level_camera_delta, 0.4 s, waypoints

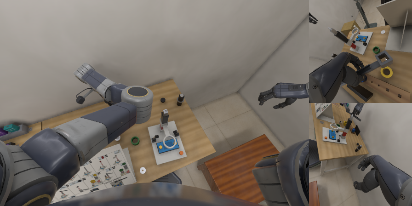R 526 550 305, 0 100 0, -90 0 44, 44, tips 15 17 124, 24 76 126, 6 76 125, -10 40 66, -21 39 59. L -211 649 341, -14 99 6, -92 -15 35, 15, tips 15 -33 124, 24 -63 125, 6 -63 124, -10 -43 56, -22 -42 51. Base. Head 0 60. Camera 853, 0 87 49, 100 0 0

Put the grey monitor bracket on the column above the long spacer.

R501500500500500500501t500500500r500500500l500500500 L621416515499536500485t501477491i498512495m500512495r500500500l500500500 B500500500 E500500
